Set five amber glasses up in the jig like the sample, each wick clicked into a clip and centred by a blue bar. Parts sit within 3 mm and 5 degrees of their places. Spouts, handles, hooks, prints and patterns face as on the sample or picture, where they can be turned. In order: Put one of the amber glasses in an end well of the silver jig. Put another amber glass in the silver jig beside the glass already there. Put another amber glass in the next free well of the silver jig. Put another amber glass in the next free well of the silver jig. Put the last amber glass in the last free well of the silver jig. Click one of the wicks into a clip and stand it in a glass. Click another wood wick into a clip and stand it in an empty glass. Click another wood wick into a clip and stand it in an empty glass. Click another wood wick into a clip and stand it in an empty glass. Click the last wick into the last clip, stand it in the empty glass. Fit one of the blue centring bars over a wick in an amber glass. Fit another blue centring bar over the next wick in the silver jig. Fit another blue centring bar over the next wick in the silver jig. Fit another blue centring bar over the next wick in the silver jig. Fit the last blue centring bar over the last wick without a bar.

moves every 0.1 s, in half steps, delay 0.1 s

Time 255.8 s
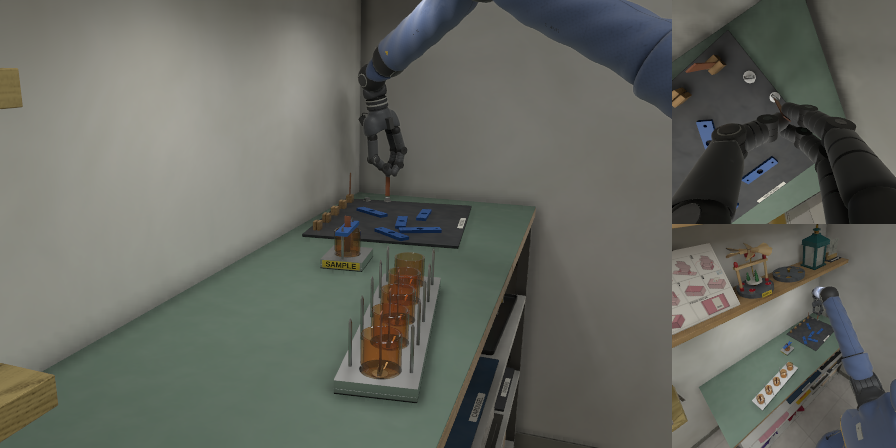C515 R536576707520597511580477556000t500495675i515506677m485504676e575456591

hold
R504500500502498500500
R504502500502496502500
R504504498502496502500
R504506498
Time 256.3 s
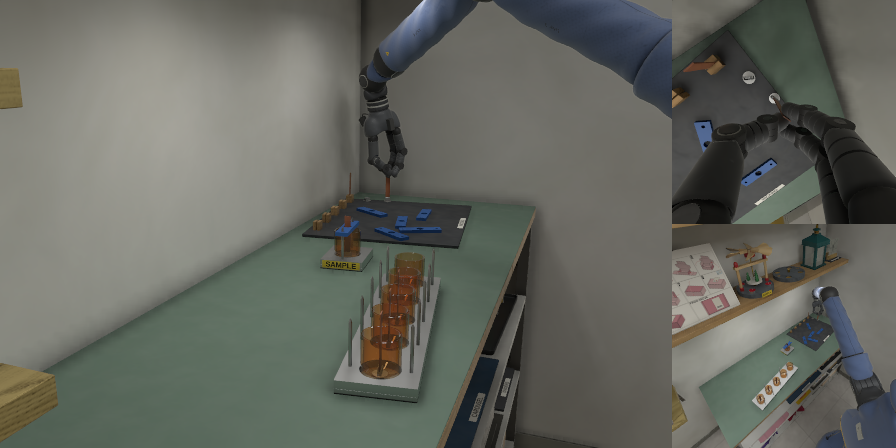C515 R536577707519597512579478557000t500495675i515506677m485504676e575455591

R502508498
R502506498t500515492
R502502498
hold
hold
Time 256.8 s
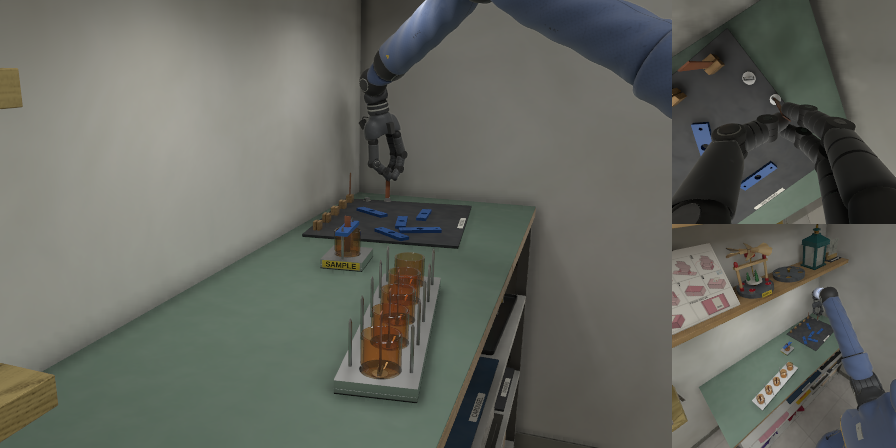C515 R536579707519597512579477557000t500495675i515506677m485504676e575456591

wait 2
R502502500
R502506500
R502510498
R504516498i500486493
R504520498
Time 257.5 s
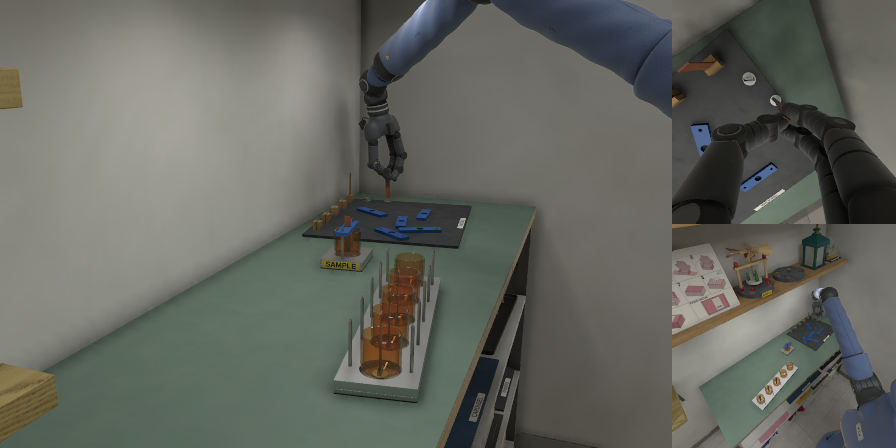C515 R536580707519597513579477557000t500495675i515505677m485504676e574457591

R504522498
R502520498
Rt500515492
R504512498
R506504499
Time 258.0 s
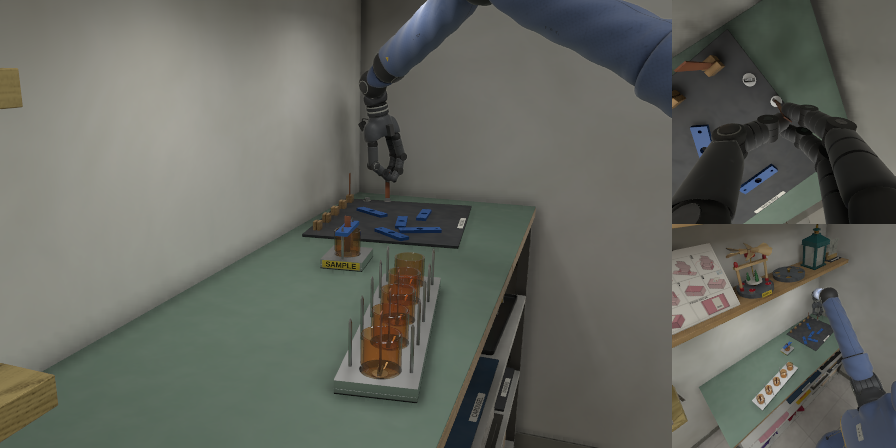C515 R536580707519597513579477557000t500496674i515506676m485504677e574458592

R506492499
R504480496
R504468496
R504460496i500486494
R504466498
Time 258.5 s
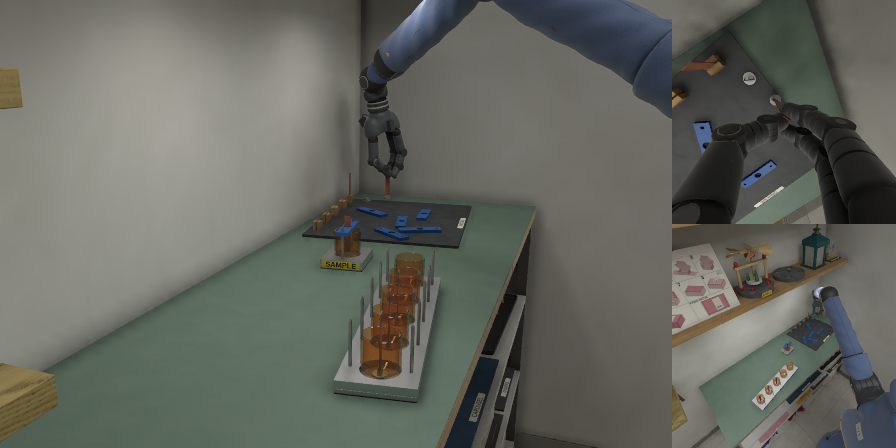C515 R536576707519597512579477557000t500495674i515506677m485504676e575455591

R502478498
hold
R502496500
hold
hold
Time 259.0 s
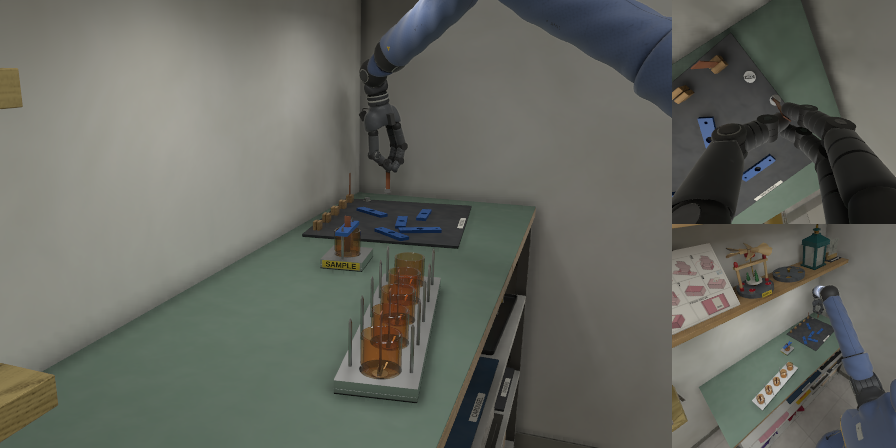C515 R536573707519597512579477557000t500495674i515506677m485504676e576453590

hold
R502486498t500511495i500490496m500492497
R506474497500502500500t500507497i500493497m500495498
R523462490500506500500t500505498i500495498m500497499
R545458477500510500500t500503499i500497499m500499500
R559464452500518500500t500502499i500498499
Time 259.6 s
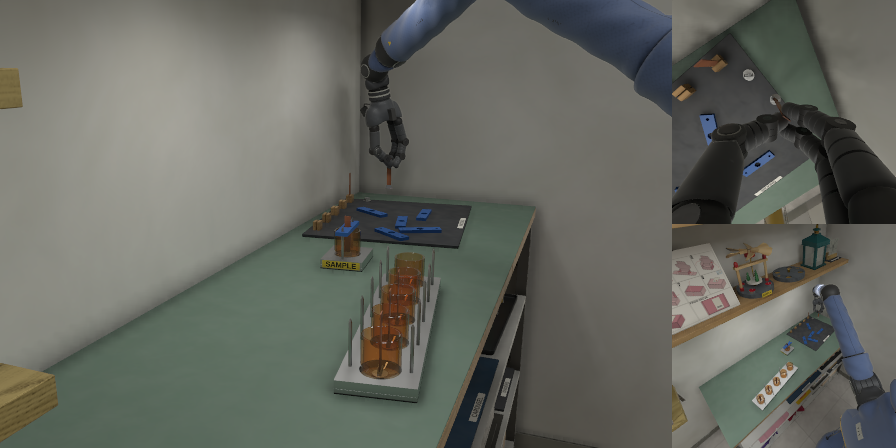C515 R538569707519597512580477556000t500494675i515506677m485504677e577450589

R560472428498524500500t500501499i500498499m500500499
R538478408498526500500t500501500i500499500m500501500
R511482397498526500500e510450461
R494484391498526500500t500501500e506456460
R488486390498524498500t500499500e506462460
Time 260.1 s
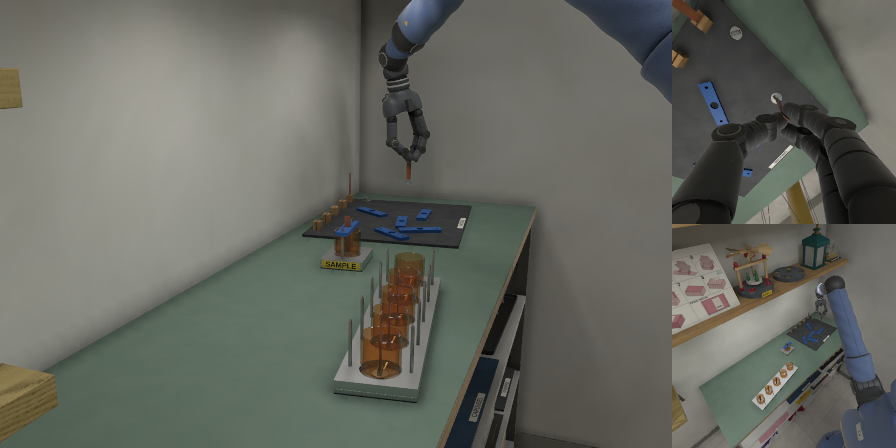C515 R549562687520598508590478539000t500493676i515507678m485506677e582431577

R488484390498524498500i500499499e506464462
R488484390498524500500m500501500
R488482390498524500500
R488484390498524500500
R488484388498524500500
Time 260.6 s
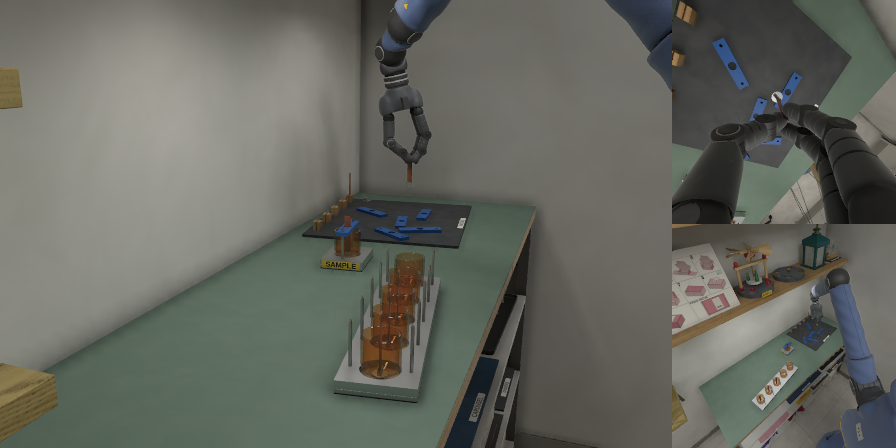C515 R545559658521598503596478518000t500492676i515507678m485506677e586417563

R487484392498524500500
R487484394498524500500
R487486394498524500500e553480516
R489486396498522500500e573488546
R489486394496522502500e573496554
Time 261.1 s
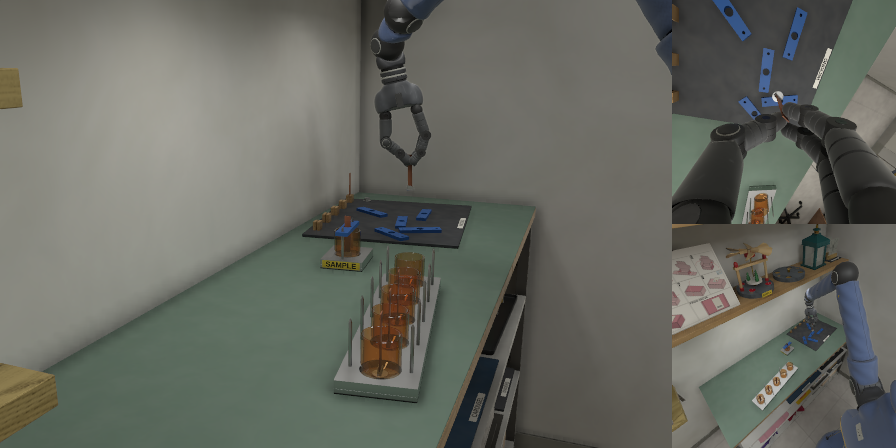C515 R541555628521598498598479496000t500492676i515507678m485507677e597406556

R488488390498524500500e566508559
R486490390498524500500e560522575
R488492390498522500500e557538589
R487492392498522500500e548552596
R489494392498524500500e535568600
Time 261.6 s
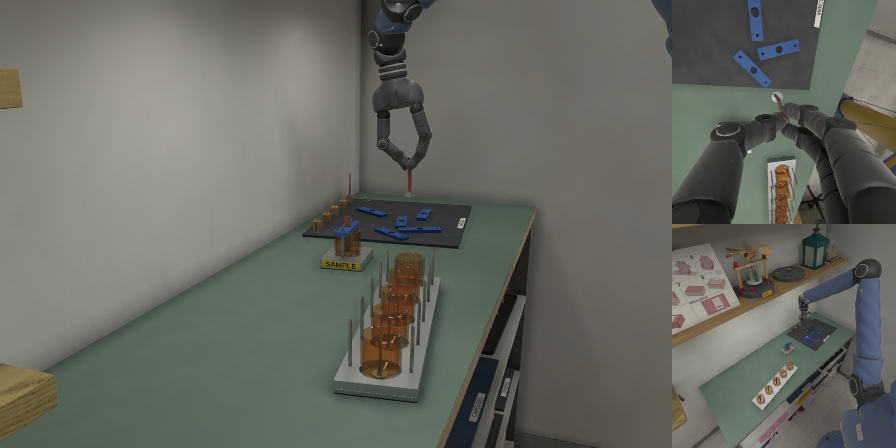C515 R537553599519598493595480476000t500492676i515507678m485507677e618407572

R488494390498524500500e521582603
R488496388498524500500e504584591
R488498388498522500500e486562557
R488498388498522500500e474542531
R490496390500524500500
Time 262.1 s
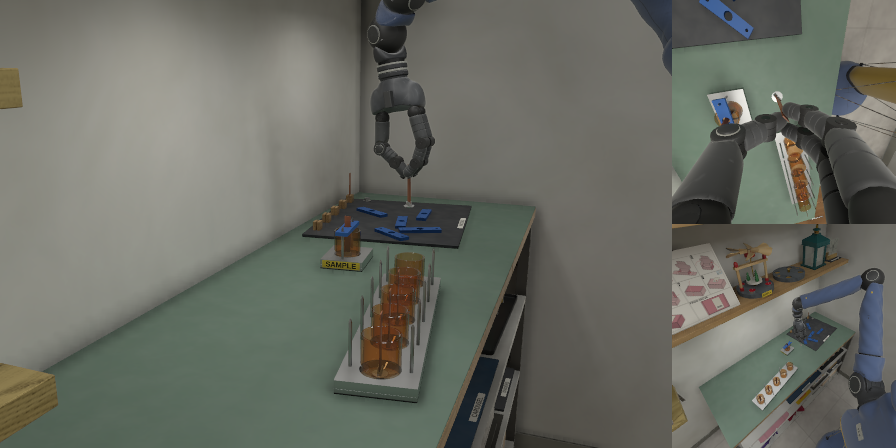C515 R534552569516598488587481456000t500492676i515507678m485507677e625424595

R490498390498524500500
R489498392498524500500
R489498394498524500500
R488498390498524502500
R488498390498522502500
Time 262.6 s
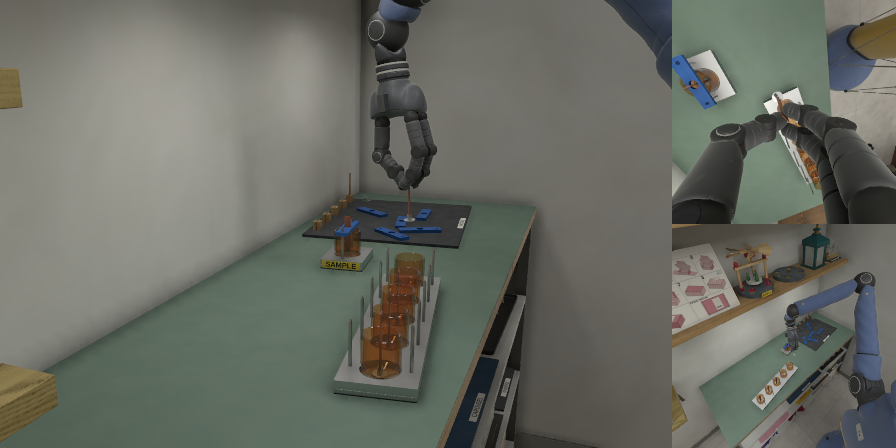C515 R530552540513598486575481437000t500492676i515507678m485507677e616431598

R490500390498522502500
R489508392498524502500e441526492
R491520398498526502500e437526487
R492546421498518500500
R495570449498508500500
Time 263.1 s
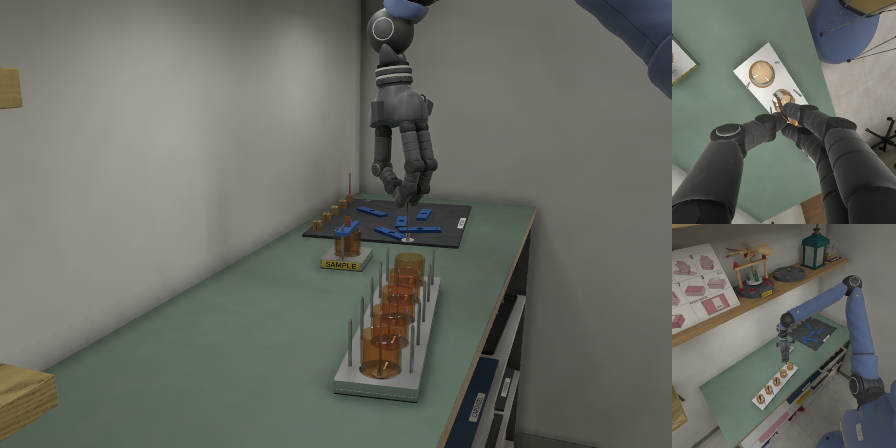C515 R526554511509598483560482422000t500492676i515507678m485507677e601437595

R499572476
R501562494
R504542500498500502500
R504524498
R502510498
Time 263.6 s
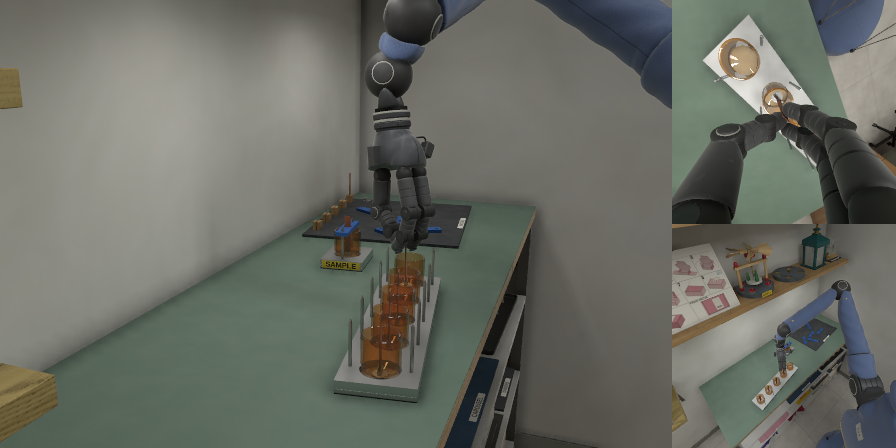C515 R525571505508598482557481420000t500492676i515507678m485507677e590446595

hold
hold
hold
hold
hold
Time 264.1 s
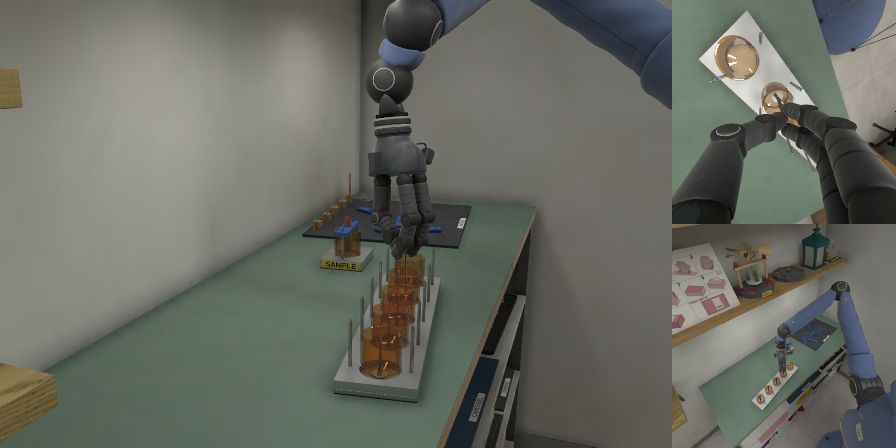C515 R525573504508598482557481420000t500492676i515507678m485507677e589447596

hold
hold
hold
hold
R504506500500502502500
